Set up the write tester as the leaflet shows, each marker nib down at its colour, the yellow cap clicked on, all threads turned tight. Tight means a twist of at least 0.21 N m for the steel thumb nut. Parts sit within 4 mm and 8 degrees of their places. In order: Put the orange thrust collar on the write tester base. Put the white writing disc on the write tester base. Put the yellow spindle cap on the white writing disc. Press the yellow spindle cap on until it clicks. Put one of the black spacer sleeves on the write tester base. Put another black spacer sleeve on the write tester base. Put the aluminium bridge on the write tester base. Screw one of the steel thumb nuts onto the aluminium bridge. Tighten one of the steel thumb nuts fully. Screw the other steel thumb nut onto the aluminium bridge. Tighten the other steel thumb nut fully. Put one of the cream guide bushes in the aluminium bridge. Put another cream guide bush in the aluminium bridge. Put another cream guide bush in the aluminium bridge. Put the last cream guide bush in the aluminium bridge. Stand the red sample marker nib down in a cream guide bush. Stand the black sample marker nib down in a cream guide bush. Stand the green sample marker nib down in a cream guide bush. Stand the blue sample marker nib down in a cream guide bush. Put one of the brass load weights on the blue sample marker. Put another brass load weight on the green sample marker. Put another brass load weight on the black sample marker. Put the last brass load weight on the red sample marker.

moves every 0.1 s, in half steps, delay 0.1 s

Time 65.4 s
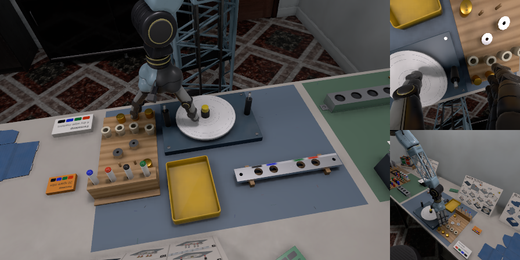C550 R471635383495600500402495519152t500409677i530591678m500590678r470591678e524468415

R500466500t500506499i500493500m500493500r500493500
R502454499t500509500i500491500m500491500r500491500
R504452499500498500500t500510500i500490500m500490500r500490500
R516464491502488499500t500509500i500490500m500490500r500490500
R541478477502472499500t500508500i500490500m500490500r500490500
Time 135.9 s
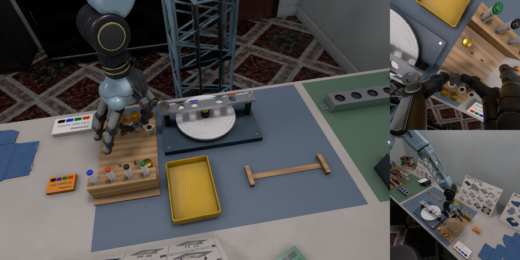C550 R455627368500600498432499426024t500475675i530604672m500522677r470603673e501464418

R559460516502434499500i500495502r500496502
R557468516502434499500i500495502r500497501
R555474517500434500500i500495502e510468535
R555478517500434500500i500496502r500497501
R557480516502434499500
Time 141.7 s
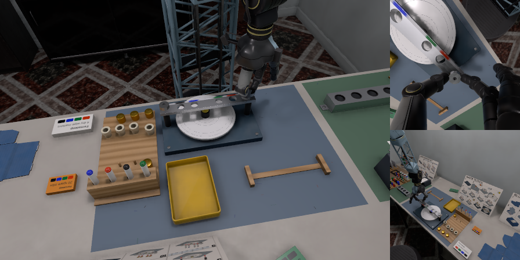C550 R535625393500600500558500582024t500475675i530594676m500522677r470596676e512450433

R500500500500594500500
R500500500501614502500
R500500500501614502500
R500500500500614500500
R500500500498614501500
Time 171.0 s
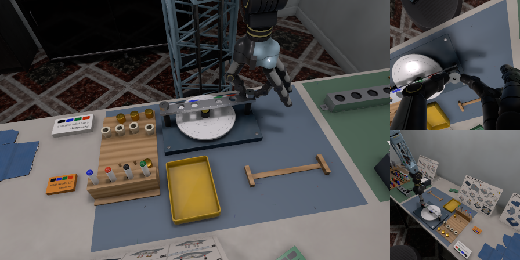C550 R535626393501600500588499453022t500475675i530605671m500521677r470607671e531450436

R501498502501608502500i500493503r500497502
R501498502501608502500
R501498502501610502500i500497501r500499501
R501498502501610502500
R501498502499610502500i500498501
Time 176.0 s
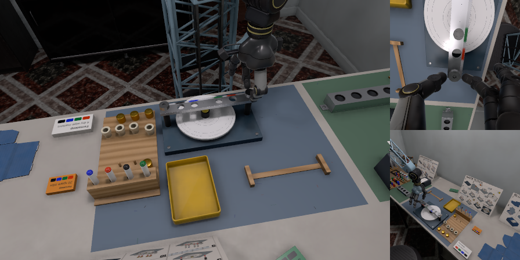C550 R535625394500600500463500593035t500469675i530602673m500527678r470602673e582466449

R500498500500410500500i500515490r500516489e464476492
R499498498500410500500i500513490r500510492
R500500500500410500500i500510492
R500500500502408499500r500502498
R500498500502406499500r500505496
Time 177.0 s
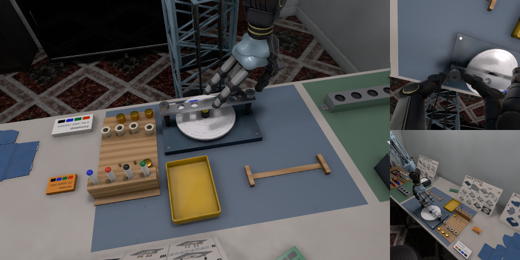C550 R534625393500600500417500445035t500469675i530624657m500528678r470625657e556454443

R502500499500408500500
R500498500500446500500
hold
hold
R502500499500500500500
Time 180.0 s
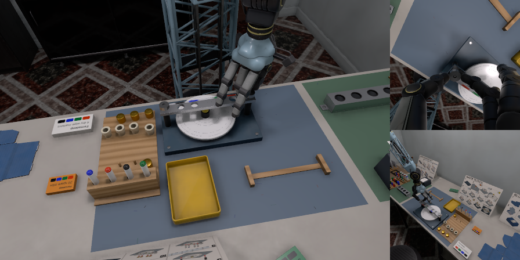C550 R534625393500600500430500429025t500475675i530601673m500523678r470601673e555453442

Rt500496500m500503500
Rt500495500
Rm500503500
Rt500498500i500509495m500503500r500509495
Rt500499501i500515490r500516490
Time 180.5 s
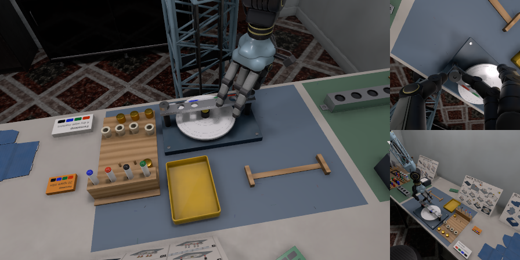C550 R535625393500600500430500429033t500470675i530604672m500527678r470604672e555453442

Ri500516489r500516489
Rt500499501i500513490m500501500r500512491
R500500500500484500500i500509493r500508493
R500500500500444500500i500506495r500505495
R498500501499412498500r500503497
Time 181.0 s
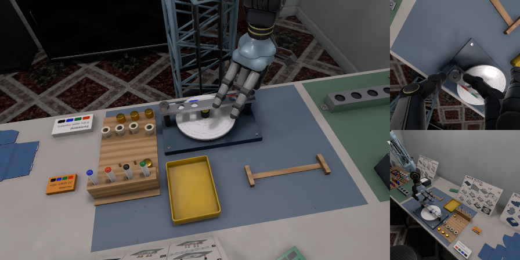C550 R535625393499600500445500417036t500469676i530623658m500529678r470620661e552453442

R498500499499402498500
R498500499499402498500
R502500499499402498500
R500498500499400498500r500505496e456494492
R498500501499400498500
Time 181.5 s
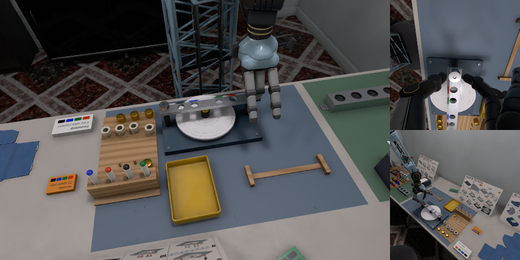C550 R534625393501600499535499406036t500469676i530624657m500529678r470622659e538450439

R500500500502402499500r500503497
R500500500502402499500
R502500499499418498500
R500500500499456498500
hold
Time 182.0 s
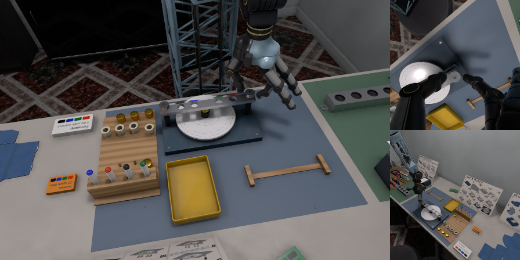C550 R535625393501600500590499457036t500469676i530624657m500529678r470625657e528449437

hold
R500502500t500501500
R500504500t500505500m500496500
Rt500508500m500493500
R501502502t500505500m500490500
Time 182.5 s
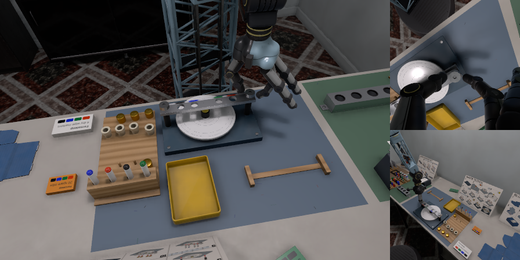C550 R535626393501600500590499457030t500472676i530624657m500525678r470625657e528450436

Rt500500499m500496500
R500500500500504500500t500505498m500494498r500499501
R500500500500524500500t500516494i500495504m500478491r500494505
R500500500500546500500t500526489i500493506m500464482r500493506
R500500500500556500500t500528488i500492506m500460479r500492506
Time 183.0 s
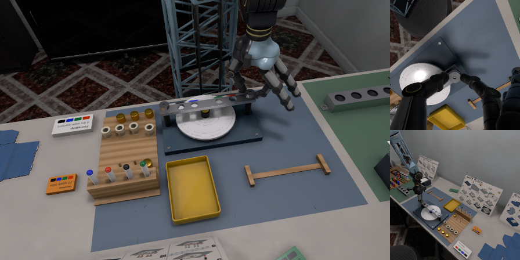C550 R535626393501600500581499442022t500475675i530620660m500521677r470620660e530450436

R500500500500558500500i500492506r500492506
R500500500500560500500i500492506r500492506
R499500498500558500500i500492505r500492505
R495502497498544501500i500492505m500460479r500492505
R494504495498528501500t500524490i500492505r500492505
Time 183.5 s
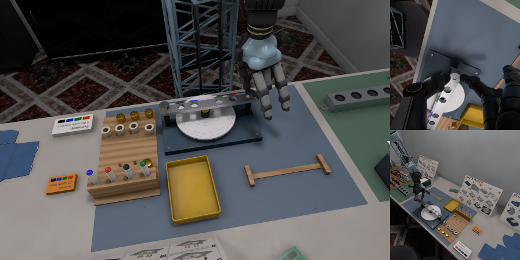C550 R535624393502600499543498410006t500484672i530608669m500514675r470608669e536449439

R496512501501520502500t500515494i500492505m500472485r500492505
R500500500500500500500t500516493i500492505m500470484r500492505
Rt500517493i500494503r500493503
Rt500518492m500469483
Ri500498501m500469482r500497501
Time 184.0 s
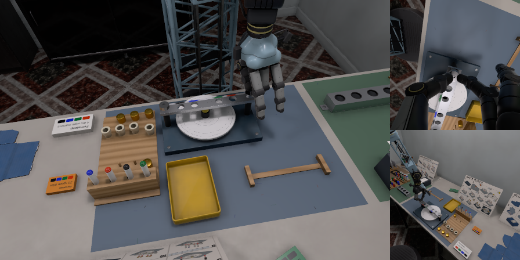C550 R535624393502600499539498408007t500484673i530598675m500514675r470597675e536449439

Ri500497501r500498501
Rt500517492m500470483
R500502500500506500500t500516493m500472485
R500502500500514500500t500515493m500473485
R500502500500520500500m500473486
R500500500500498500500m500474486
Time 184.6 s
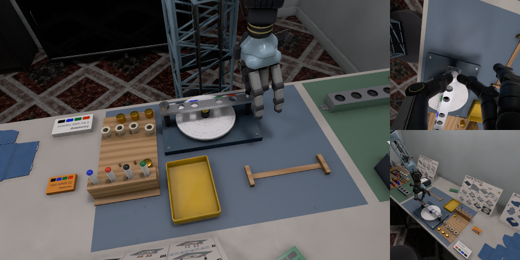C550 R535624393501600499533499406007t500483673i530594676m500514675r470595676e537449439

Rt500515493
hold
hold
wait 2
R500500500500498500500t500509496i500507497m500482491r500506497
Rt500496501i500517491m500500499r500517491
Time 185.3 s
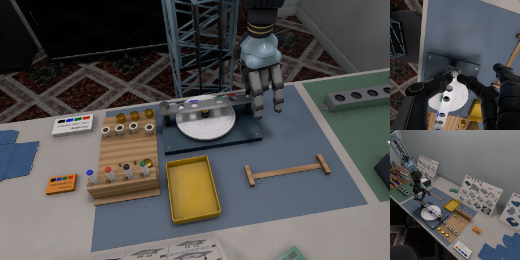C550 R535624393501600499536499407007t500483673i530595676m500514675r470595676e537449439

R500500500500500500500t500485503i500526483m500515503r500527483
Rt500483503i500522485m500518503
R501498502t500481503i500514489r500513489
R498486501t500488502i500506495m500507501
R493468498t500497500m500502500
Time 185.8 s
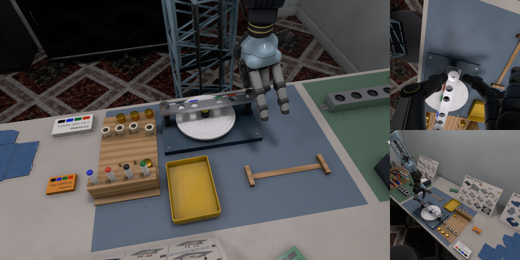C550 R535623393501600499536499407040t500467676i530623659m500530678r470622659e537448441

R474462495500504500500t500501500i500504497
R450464492500506500500
R423466487500508500500i500502498
R406470484500510500500t500501500
R399474484498510501500
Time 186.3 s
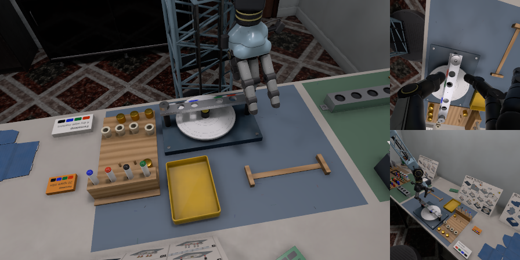C550 R522614390502600499531498405042t500466676i530625656m500531678r470624657e528443446

R397482483498510501500
R397488483500512500500
R397494483500512500500
R397500483499510502500e463510480
R397506485499510502500e463514473
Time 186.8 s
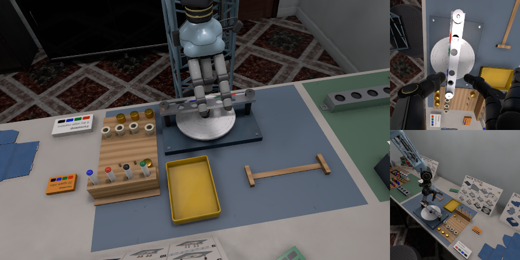C550 R494610385502600497521497402041t500466676i530625656m500531678r470624657e515444443

R399514482498512501500e455520467
R399526484498512501500
R404540485498510501500
R414552486498508501500
R428568488498508501500
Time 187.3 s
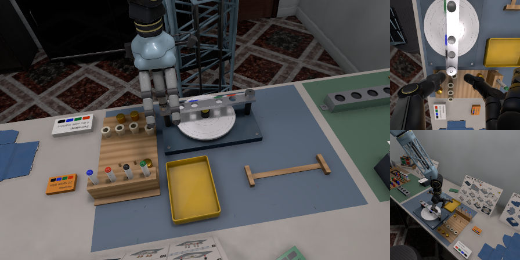C550 R467617380501600496512496401041t500466676i530625656m500531678r470624657e500452432

R445580491498506501500
R467578495
R485568498499502502500
R496548499
R500530500498500501500
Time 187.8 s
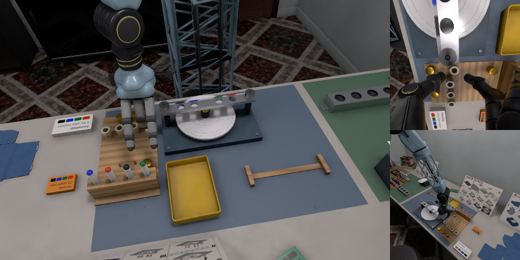C550 R456636378501600497508496400041t500466676i530625656m500531678r470624657e488465419

R500512500
hold
hold
hold
hold
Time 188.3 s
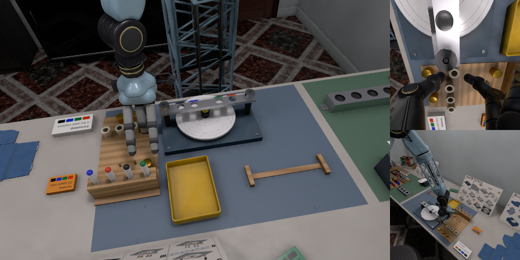C550 R456639378501600496508496400041t500466676i530625656m500531678r470624657e487466419

R500516500
R500530500
R498532501
R500522500
hold
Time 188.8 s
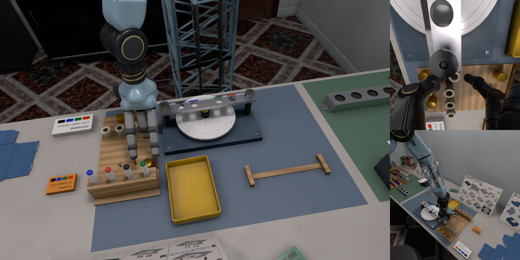C550 R456645378501600496508496400041t500466676i530625656m500531678r470624657e484470416

R500502500
hold
hold
R500500500t500502500m500498500
Rt500505500m500495500
Rt500508500m500492500
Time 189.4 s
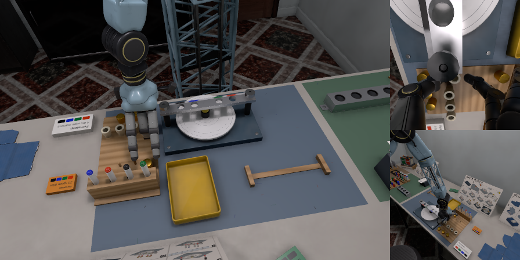C550 R456645378501600496508496400038t500468676i530625656m500529678r470624657e484470416

Rt500511500m500490500
Rt500503499i500498501m500496499r500500501
Rt500501500i500499500m500499500
Rt500503499i500499501m500495498r500498502
R500496500t500507498i500497503m500489497r500495504
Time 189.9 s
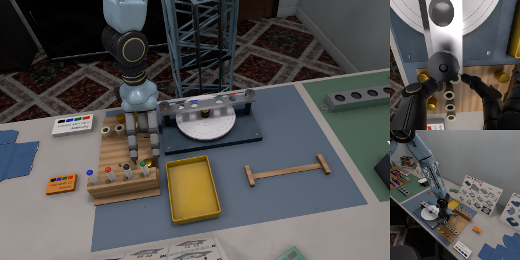C550 R456645378501600496508496400026t500474676i530624657m500523678r470624657e484470416

R500476500t500509497i500493505m500486495r500493506
R500452500i500492506m500487496r500492506
R504424501i500492506r500492506
R509404502i500492505r500492506e558438549
R525398505i500492505r500492505e569436557
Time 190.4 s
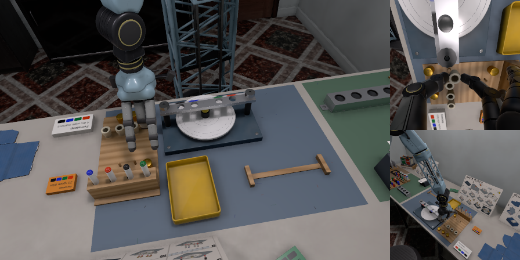C550 R457630378501600495508495400023t500475675i530613666m500522678r470613666e491459424

R544404508501498502500i500492505r500492505e568438559
R566420512i500494504r500492505e567444557
R584436515502496499500i500494504r500492505e568454553
R596458515502496499500i500494504r500492504e566466545
R603474517502496499500i500493504
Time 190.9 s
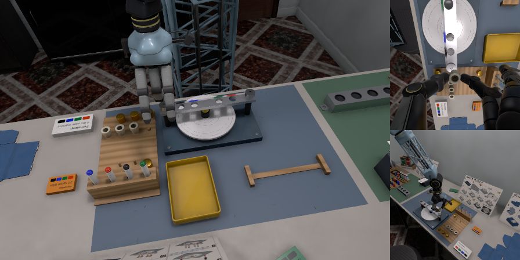C550 R476610382500600495510495401023t500475675i530603672m500522678r470601674e509445440

R606490519502496499500i500493504r500496502
R608502518502496499500i500494503r500496502
R606512519502494499500
R604520519
R599526519499496498500
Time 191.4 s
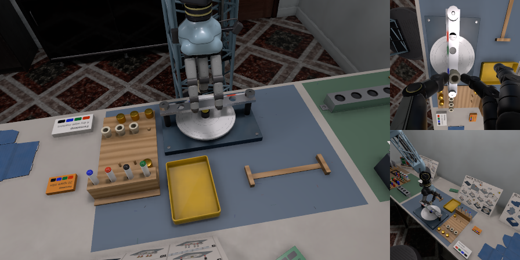C550 R504611387500600496514496401023t500475675i530595676m500522678r470595676e522443446

R593534518499496498500
R575536513
R553538509502498499500
R529532506
R509524502
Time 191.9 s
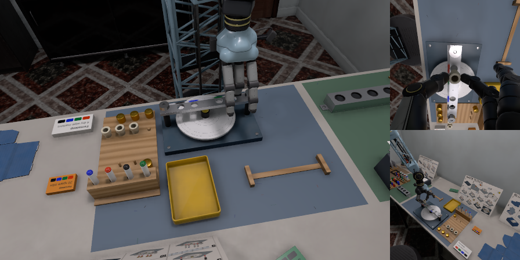C550 R522621391500600496517496401023t500475675i530595676m500522678r470595677e531447441

hold
R498502501
hold
hold
hold
R500500500
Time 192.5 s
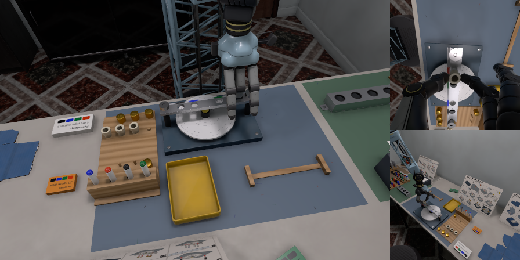C550 R522622391501600496516496401023t500475675i530595676m500522678r470595677e530447439

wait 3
R501502502
R499504502
R498506501
R500506500
hold
R500502500
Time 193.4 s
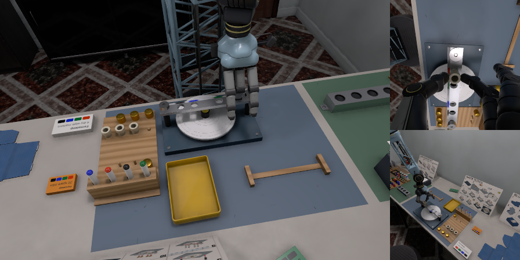C550 R522623391501600496516496401023t500475675i530595676m500522678r470595677e530448438

R500502500
R500506500
R500508500
R500508500
R500508500
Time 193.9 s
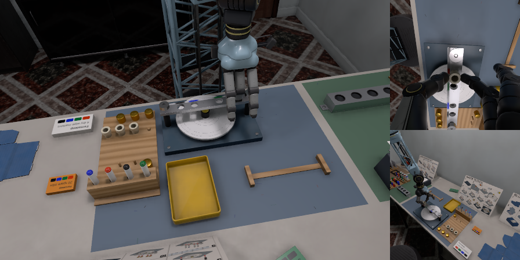C550 R522625391501600496517496401023t500475675i530595676m500522678r470595677e529449437

R500510500
R500510500
R500508500498500499500
R502508501
R501506502500500500500
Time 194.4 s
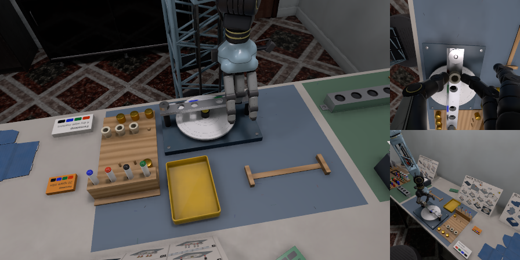C550 R522627391501600495516495401023t500475675i530595676m500522678r470595677e528450435

R500504500
R500500500
hold
hold
hold
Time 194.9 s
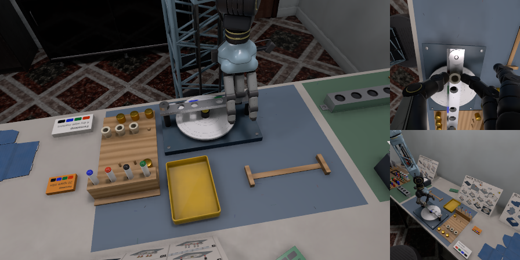C550 R522628391501600496516495401023t500475675i530595676m500522678r470595677e528451435

hold
hold
Rt500505499m500492498
Rt500501500m500499500
Rt500499500m500501500
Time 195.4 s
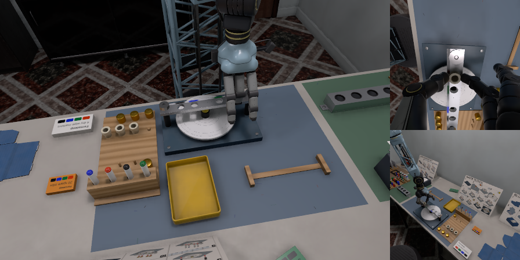C550 R522628391501600496516495401024t500475676i530595676m500522678r470595677e528451435

hold
Rt500499500m500500499
R500498500t500499500m500501500
R498482499t500495500m500504500
R493466498t500492500i500513493m500507500r500514493
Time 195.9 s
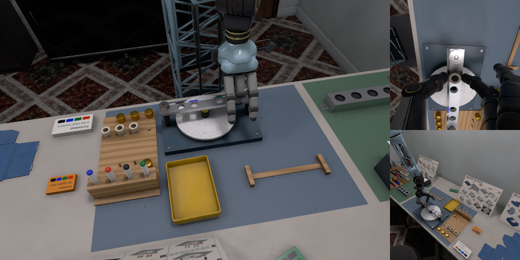C550 R522626391501600496516495401029t500473676i530595676m500525678r470595677e529450436

R470462498t500494500i500519489r500517491
R444466494i500520488r500517490
R417478489i500517488r500513491
R402488485i500511491r500511491
R396496487i500507494r500509492
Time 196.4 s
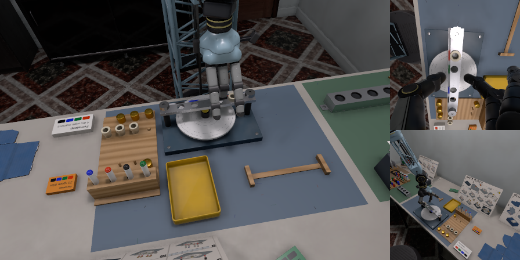C550 R505619389501600495517495401041t500467676i530620660m500531678r470617663e519446440

R395500485i500504497r500507494
R396504487
R396508487
R396510487
R396512487e446520479
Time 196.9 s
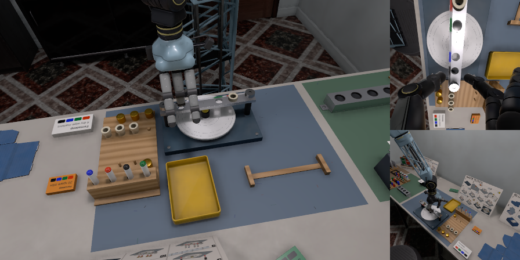C550 R477620384501600496517496401041t500467676i530625657m500531678r470625657e501449435

R398514486
R398516486
R396518487
R396520487
R400524486
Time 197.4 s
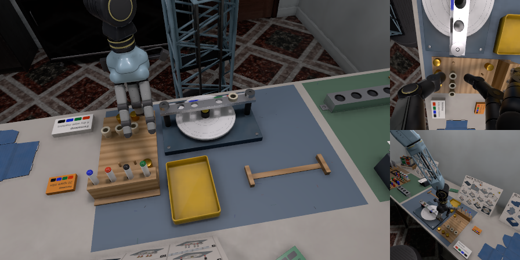C550 R449625380501600496516496401041t500467676i530625657m500531678r470625657e485457429

R402526487
R405530489
R411534489
R431540491
R450540494
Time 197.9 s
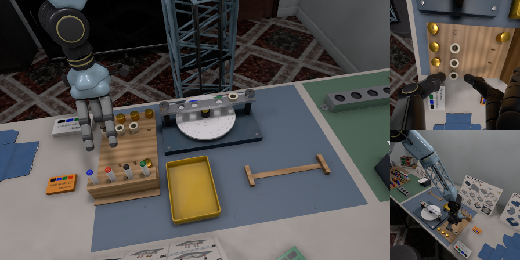C550 R424634376501600496516496401041t500467676i530625657m500531678r470625657e468468424

R474532497
R491522498
R500512500
hold
hold
